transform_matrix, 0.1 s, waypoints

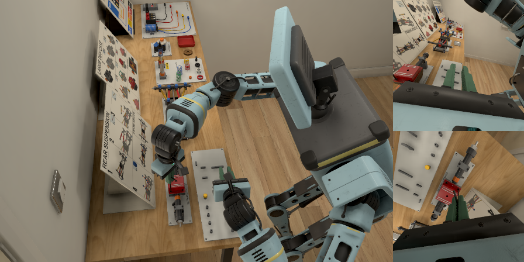R 606 40 150, 0 0 -100, 71 70 0, 2. L 419 57 188, 1 -96 -28, -100 -1 -1, 16. Base. Camera 603 755 1147, -8 -68 -73, -99 12 0
right matrix: -0.703 0.711 0.002 0.606 0.711 0.703 -0.005 0.040 -0.005 -0.002 -1.000 0.150; gripper: 0.002
left matrix: -0.004 -1.000 0.012 0.419 -0.279 -0.011 -0.960 0.057 0.960 -0.007 -0.279 0.188; gripper: 0.016
base: 0.000 0.000 0.000

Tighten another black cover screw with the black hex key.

right matrix: -0.491 0.871 0.001 0.606 0.871 0.491 -0.004 0.040 -0.004 -0.001 -1.000 0.149; gripper: 0.000
left matrix: -0.005 -1.000 0.008 0.419 -0.271 -0.006 -0.963 0.057 0.963 -0.007 -0.271 0.188
base: 0.000 0.001 0.000
